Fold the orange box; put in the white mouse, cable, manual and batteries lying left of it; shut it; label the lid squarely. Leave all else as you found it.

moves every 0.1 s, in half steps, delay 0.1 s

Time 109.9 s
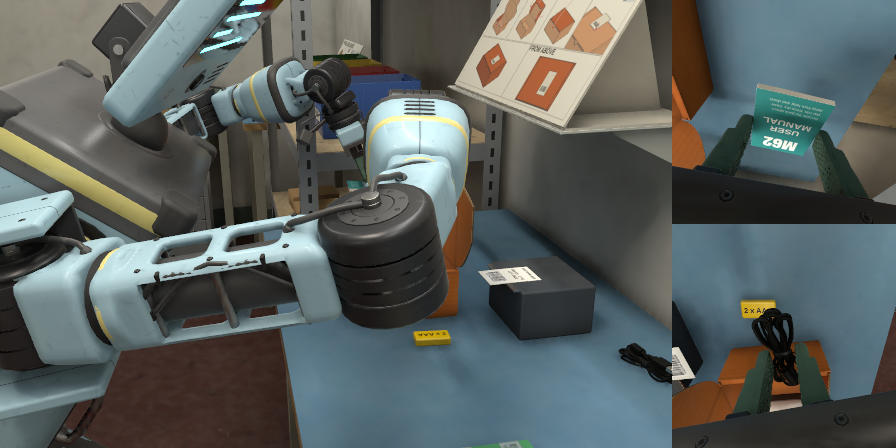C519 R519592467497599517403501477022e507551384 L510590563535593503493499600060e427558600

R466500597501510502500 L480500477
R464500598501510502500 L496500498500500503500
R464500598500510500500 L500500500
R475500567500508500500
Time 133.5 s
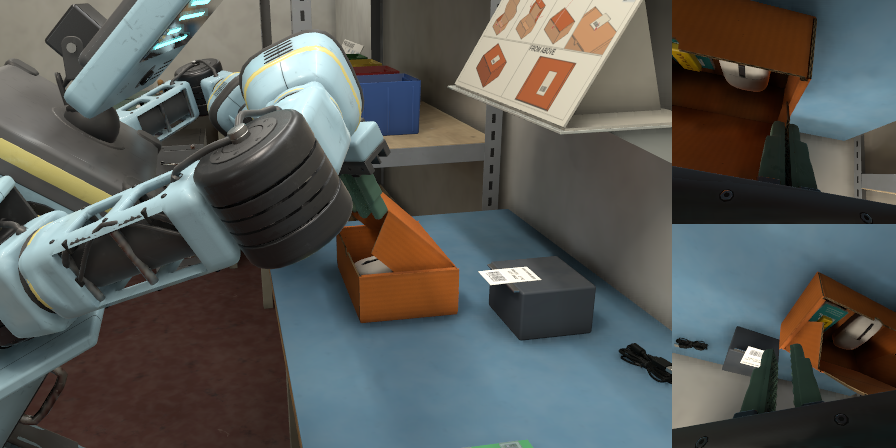C519 R511569463533592523423512562007e486535378 L506590533572569510488498599002e431543596

R495472539476446521493
R494476545476448521500
R493478550477450520500
R496488571482458516500
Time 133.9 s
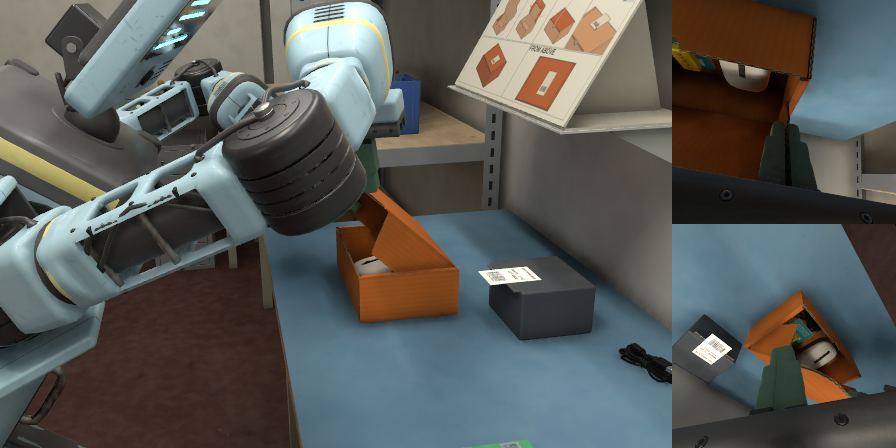C519 R510563472509599514403505525000e489532396 L506590533572569510488498599002e431543596

R498498592485468514500
R498504602487472512500
R496506601487472510500
R483520583490476507500
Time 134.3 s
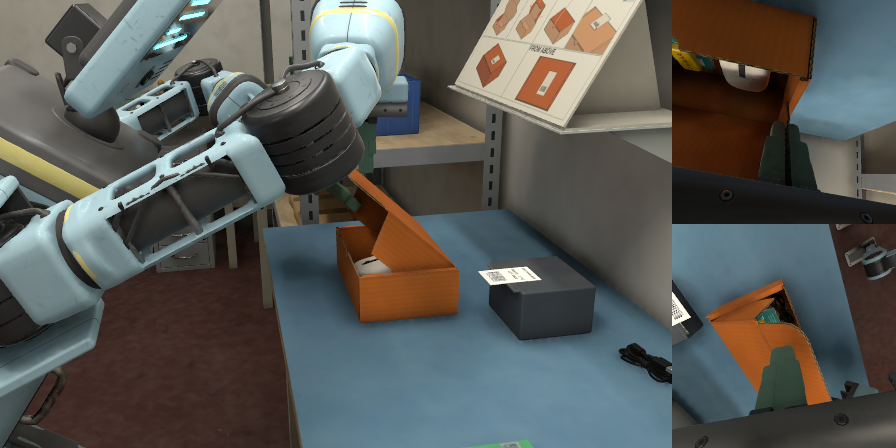C519 R509562491495600504400495499000e487532424 L506590533572569510488498599002e431543596

R472530562494482505500 L500504503500500503524
R481522532497492502500
R493508510
L500500500501500502500
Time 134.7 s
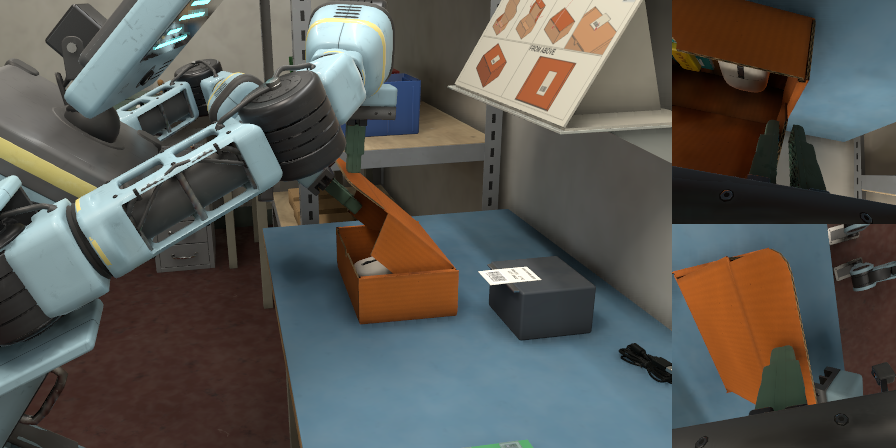C519 R505567502491600499401491488000e485534434 L506590533571570510488499599025e431544596

L498496497
L485484497
L472470496
L462462496
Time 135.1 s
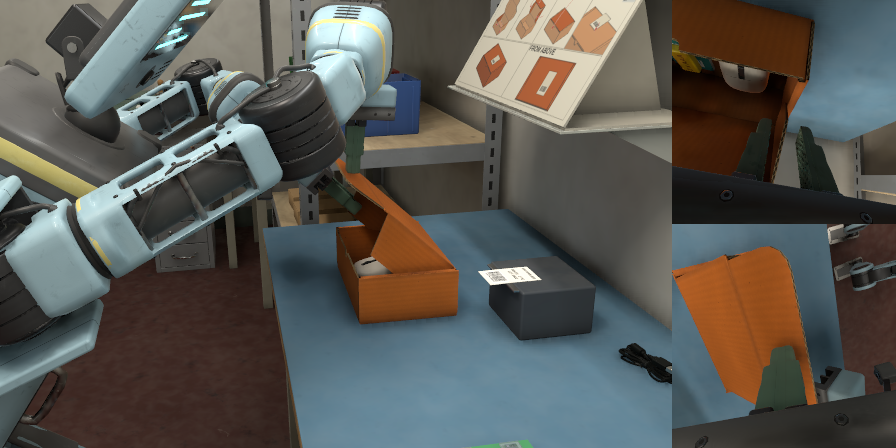C519 R505567502491600499401491489000e485534434 L504588533571570510488498599026e430542596

L460462503e477496513
L468472540e453520534
L481486577501504502504e428546550
L499498571506522511500
